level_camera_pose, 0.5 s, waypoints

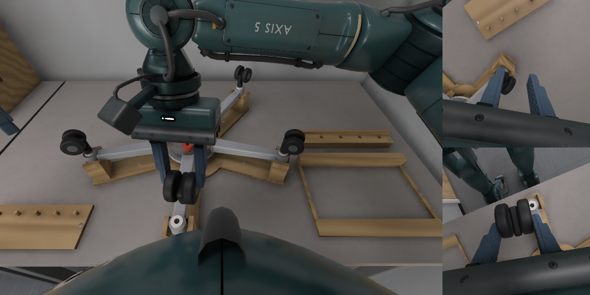R -59 271 176, 0 95 -30, -99 5 15, 45. L -422 276 303, 0 100 0, -74 0 67, 33. Base. Head 0 49. Camera 527, 0 76 66, 100 0 0
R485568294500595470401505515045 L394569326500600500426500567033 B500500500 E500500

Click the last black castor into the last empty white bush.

R477584290499594466400499500034
